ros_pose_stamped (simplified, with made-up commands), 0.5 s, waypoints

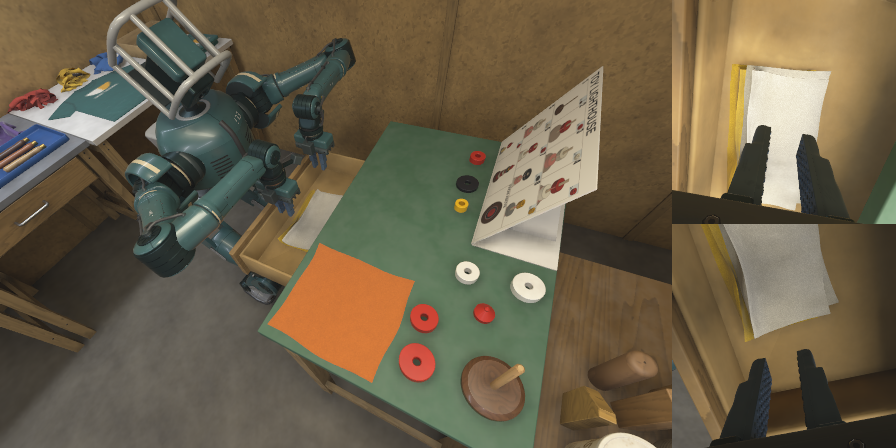R 334 -79 833, 0 0 -100, 100 -1 0, 22. L 331 125 831, 0 0 -100, 100 -1 0, 22. Base. Camera 805 -482 1506, -37 49 -79, 88 46 -13
right_pose: {position: {x: 0.3343, y: -0.0791, z: 0.8332}, orientation: {x: 0.709, y: 0.705, z: -0.002, w: 0.001}}
right_gripper: {position: 0.0222}
left_pose: {position: {x: 0.3313, y: 0.1251, z: 0.8314}, orientation: {x: -0.710, y: -0.704, z: 0.001, w: 0.002}}
left_gripper: {position: 0.0222}
base: {forward: 0.0000, left: 0.0000, turn_left: 0.000}

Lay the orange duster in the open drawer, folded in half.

right_pose: {position: {x: 0.3409, y: -0.0790, z: 0.8507}, orientation: {x: 0.709, y: 0.705, z: -0.002, w: 0.002}}
left_pose: {position: {x: 0.3386, y: 0.1252, z: 0.8493}, orientation: {x: -0.710, y: -0.704, z: 0.000, w: 0.002}}
base: {forward: 0.0000, left: 0.0003, turn_left: 0.000}
